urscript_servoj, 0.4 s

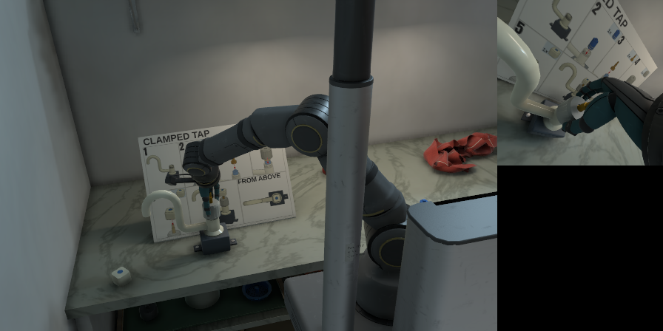R joints -69 28 -23 96 -31 50 89, 428 311 132, -1 1 -100, 94 -35 -2, 52, tips 13 7 105, 20 72 106, 5 71 105. Torso joints 514. Base. Camera -541 378 742, 87 -16 -46, -20 -98 -6
servoj([-1.2123, 0.4828, -0.3974, 1.6678, -0.5433, 0.8696, 1.5549])
rq_move(91)
set_thumb([0.013, 0.007, 0.105])
set_index([0.020, 0.072, 0.106])
set_middle([0.005, 0.071, 0.105])
set_torso([0.514])
set_base([0.000, 0.000, 0.0000])

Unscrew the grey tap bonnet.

servoj([-1.1934, 0.7642, -0.4430, 1.2430, -0.3127, 1.4006, 1.9625])
rq_move(116)
set_thumb([0.013, 0.011, 0.105])
set_index([0.020, 0.069, 0.106])
set_middle([0.005, 0.066, 0.105])
